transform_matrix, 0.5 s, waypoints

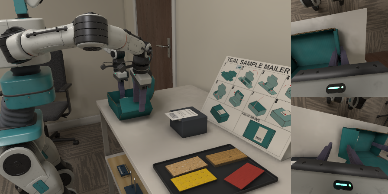R 469 -200 92, 0 29 -96, 2 96 29, 62. L 476 95 20, 1 0 -100, 2 100 0, 9. Base. Camera 146 -1130 462, 34 88 -33, 93 -37 -5
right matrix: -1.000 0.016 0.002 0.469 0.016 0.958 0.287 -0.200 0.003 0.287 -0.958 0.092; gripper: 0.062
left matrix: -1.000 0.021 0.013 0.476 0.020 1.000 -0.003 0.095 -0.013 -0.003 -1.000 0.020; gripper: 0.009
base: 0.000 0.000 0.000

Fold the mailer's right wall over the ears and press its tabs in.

right matrix: -1.000 0.014 0.008 0.470 0.016 0.865 0.501 -0.135 0.000 0.501 -0.865 0.079
left matrix: -1.000 0.021 0.004 0.475 0.021 1.000 -0.003 0.096 -0.004 -0.003 -1.000 0.017; gripper: 0.026
